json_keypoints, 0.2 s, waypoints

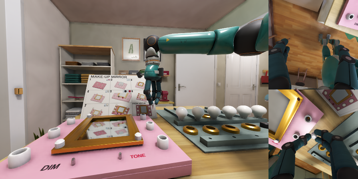R 514 -231 115, -1 0 -100, 51 -86 0, 7, tips 0 -14 145, 12 10 146, -12 12 147. L 320 301 218, 0 0 -100, 0 -100 0, 126, tips 0 75 145, 12 -74 147, -12 -74 147. Base. Head -20 2. Camera 185 -31 173, 94 -34 -3, -34 -94 0
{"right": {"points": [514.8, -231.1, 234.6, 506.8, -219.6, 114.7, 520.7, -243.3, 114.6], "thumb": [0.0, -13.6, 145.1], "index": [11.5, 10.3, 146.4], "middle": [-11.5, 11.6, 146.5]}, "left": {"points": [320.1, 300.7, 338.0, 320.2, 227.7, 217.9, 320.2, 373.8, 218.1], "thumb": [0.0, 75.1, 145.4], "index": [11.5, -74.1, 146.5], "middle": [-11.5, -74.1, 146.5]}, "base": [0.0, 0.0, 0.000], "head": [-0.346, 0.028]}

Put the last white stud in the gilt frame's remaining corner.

{"right": {"points": [542.2, -189.9, 228.4, 537.1, -181.4, 108.4, 547.3, -198.6, 108.4], "thumb": [0.0, -8.0, 142.7], "index": [11.5, 6.2, 144.5], "middle": [-11.5, 7.9, 145.1]}, "left": {"points": [320.2, 300.9, 337.9, 320.2, 227.9, 217.9, 320.2, 374.0, 217.9]}, "base": [0.0, -0.1, 0.000]}
